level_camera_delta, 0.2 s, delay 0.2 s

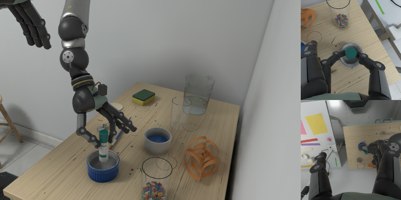R -268 157 489, 0 100 0, 38 0 93, 126, tips 0 -75 145, 23 74 147, 0 74 147, -23 74 147. L -93 407 537, 41 76 -49, -77 0 -64, 19, tips 0 19 144, 23 -87 141, 0 -18 146, -23 -89 140. Camera 514, 4 46 89, 100 -8 0

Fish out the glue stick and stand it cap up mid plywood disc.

R500500501500500500500 L497476584500481500485t500494498i500508504m500511496r500506504
